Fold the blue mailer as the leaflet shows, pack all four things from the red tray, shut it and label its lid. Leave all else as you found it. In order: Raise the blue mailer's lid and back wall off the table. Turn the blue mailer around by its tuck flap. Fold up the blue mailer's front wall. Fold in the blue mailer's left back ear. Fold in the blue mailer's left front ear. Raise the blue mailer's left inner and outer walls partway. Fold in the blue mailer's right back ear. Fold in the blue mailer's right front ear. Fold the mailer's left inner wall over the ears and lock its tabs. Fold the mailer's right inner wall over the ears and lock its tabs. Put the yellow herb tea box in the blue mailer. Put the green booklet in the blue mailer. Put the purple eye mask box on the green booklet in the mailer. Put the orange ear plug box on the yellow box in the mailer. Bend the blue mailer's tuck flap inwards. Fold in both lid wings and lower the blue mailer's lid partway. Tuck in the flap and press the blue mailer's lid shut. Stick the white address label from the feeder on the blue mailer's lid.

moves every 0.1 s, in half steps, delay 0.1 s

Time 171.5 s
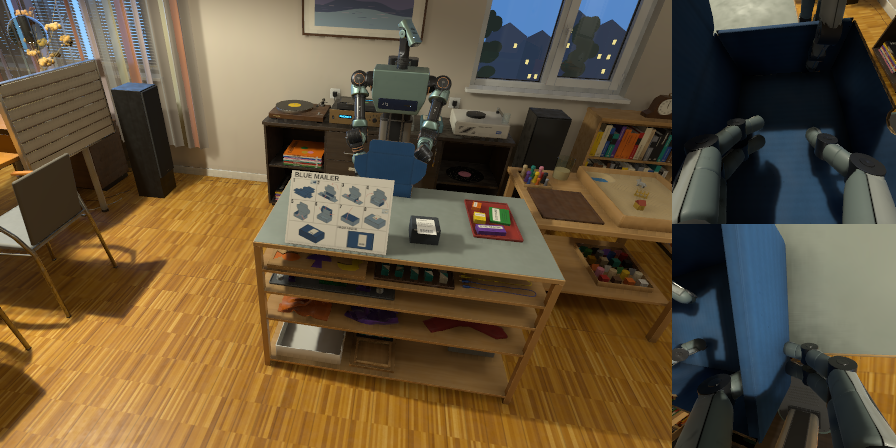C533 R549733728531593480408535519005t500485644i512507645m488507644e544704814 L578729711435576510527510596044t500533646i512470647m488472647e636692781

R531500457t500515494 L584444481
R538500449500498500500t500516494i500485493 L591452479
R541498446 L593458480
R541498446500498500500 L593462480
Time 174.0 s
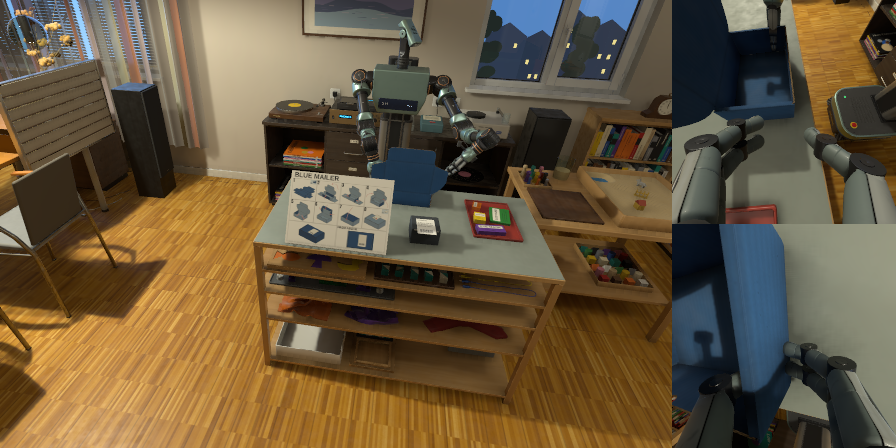C533 R567733703532593481408535517005t500484645i512506645m488507644e551687794 L649702694436576510526510596043t500531645i512470647m488470647e682677768

Rt500499500i500501500m500501500 L592558561509468473500
R501496504t500498500i500503500m500503500 L592558559509468473500
R497484501t500497500i500504500m500504500 L591560557507468473500
R497468501499500497500t500493500i500511501m500509501 L589560556507468473500
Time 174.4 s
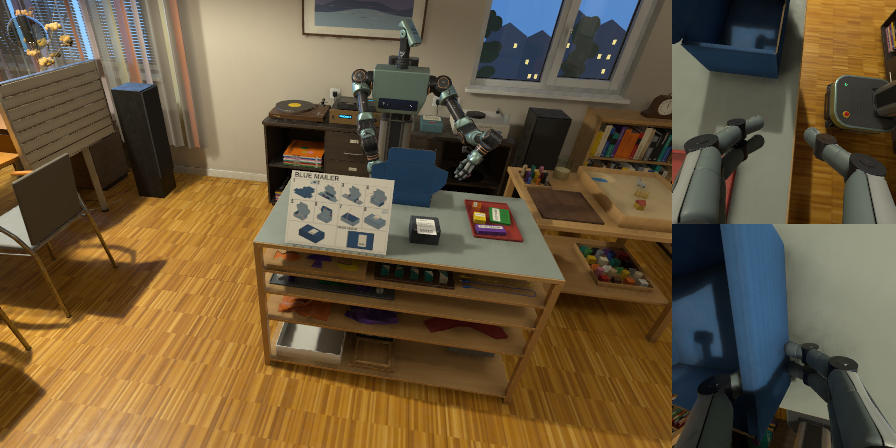C533 R567733703532593481408535517010t500482645i512509645m488510644e551687794 L669715707451587501503500600043t500531645i512470647m488470647e698685785

R497444503495500490500t500488500i500516501m500514502 L592560559509468473500
R496426505492502480500t500492500i500515501m500513502 L592560559509468473500
R497420503492502480500m500510502 L591558557509468473500
R490426505493502483500m500506501 L589558556509468473500
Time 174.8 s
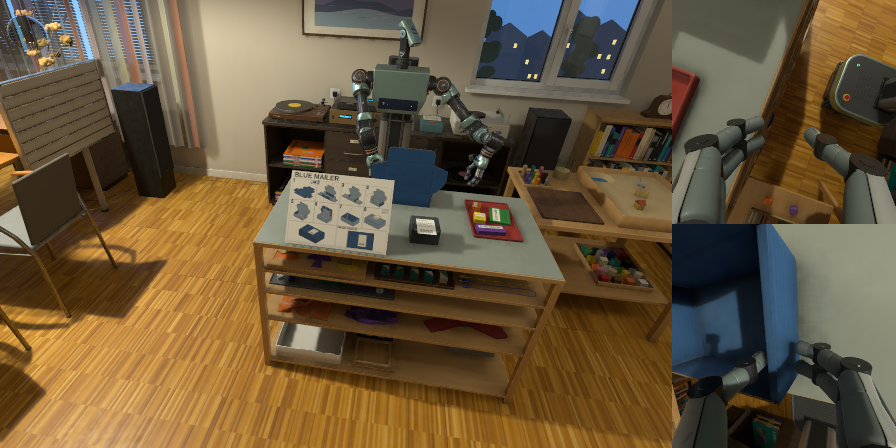C533 R567722703538590478411542516032t500472646i512522646m488521646e550687794 L687728717467594497482496598043t500531645i512470647m488470647e710685798

R458444518495500490500i500502500 L589560556507468473500
R426466535 L590560554507468473500
R407474541501500498500 L591558555509468473500
R407476541 L582552552508470475500
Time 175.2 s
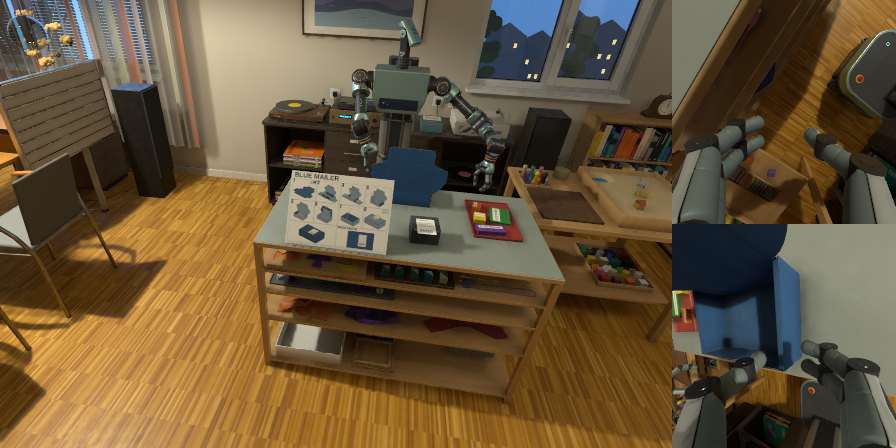C533 R556709708545586474414549515038t500472645i512526646m488527647e538690796 L710743730490599498455497589043t500531645i512470647m488470647e721679812

R407476541 L550532533504480482500
R407476541 L518512514
R407478541
R414478539 L497496501
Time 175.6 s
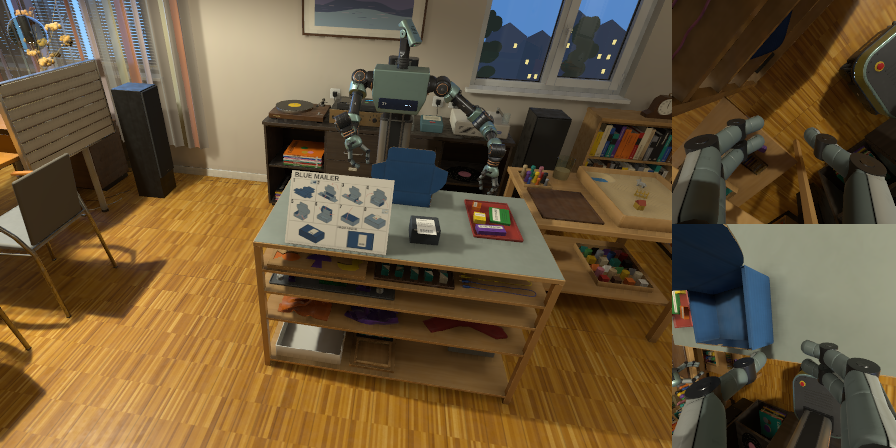C533 R539705715545585474415550515038t500472645i512527646m488527647e526691800 L719749736500600500445500583043t500531645i512470647m488470647e723678815

R446486524
R482494509
hold
hold
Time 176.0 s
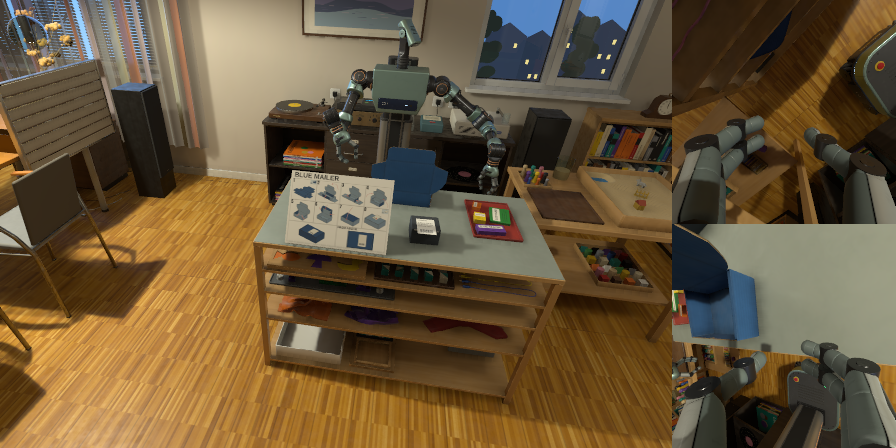C533 R527702720546585475415550515038t500472645i512527646m488527647e515691803 L719749736500600500445500583043t500531645i512470647m488470647e723678815

hold
hold
hold
L499496502
